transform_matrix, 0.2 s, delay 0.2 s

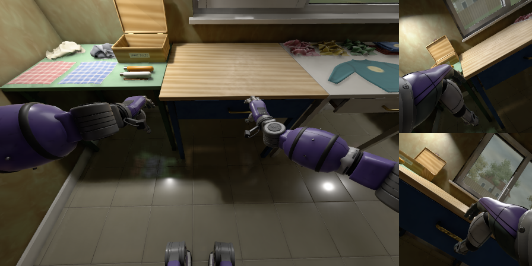R 665 -234 760, 64 4 -77, 77 2 64, 72, tips 15 4 124, 21 91 126, 4 91 126, -12 90 122. L 533 187 852, 29 -10 -95, -96 -3 -29, 90, tips 15 6 124, 21 -99 125, 4 -99 125, -12 -99 122. Base. Head 0 53. Camera 184 0 1215, 61 0 -79, 0 -100 0
right matrix: -0.043 0.768 0.639 0.665 0.999 0.021 0.042 -0.234 0.018 0.640 -0.768 0.760; gripper: 0.072; thumb: 0.015 0.004 0.124; index: 0.021 0.091 0.126; middle: 0.004 0.091 0.126; ring: -0.012 0.090 0.122
left matrix: 0.000 -0.956 0.294 0.533 -0.994 -0.032 -0.105 0.187 0.110 -0.292 -0.950 0.852; gripper: 0.090; thumb: 0.015 0.006 0.124; index: 0.021 -0.099 0.125; middle: 0.004 -0.099 0.125; ring: -0.012 -0.099 0.122
base: 0.000 0.000 0.000
head: 0.000 0.919

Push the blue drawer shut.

right matrix: -0.058 0.858 0.511 0.616 0.997 0.026 0.069 -0.230 0.046 0.513 -0.857 0.804; gripper: 0.096; thumb: 0.015 -0.010 0.124; index: 0.021 0.104 0.125; middle: 0.004 0.104 0.125; ring: -0.012 0.105 0.122
left matrix: 0.000 -0.956 0.293 0.533 -0.994 -0.032 -0.104 0.187 0.109 -0.292 -0.950 0.852; ring: -0.012 -0.100 0.122
